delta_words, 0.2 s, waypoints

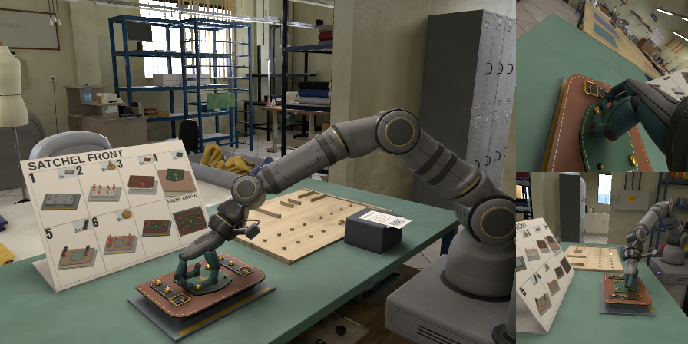R -124 408 699, -2 98 -18, -97 -7 -24, 8, tips 14 23 90, 16 51 92, 6 37 57. Base. Camera 450, 0 24 97, 100 1 0

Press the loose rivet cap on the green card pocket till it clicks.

R up 2 close 1t500502500i499503500m500500503
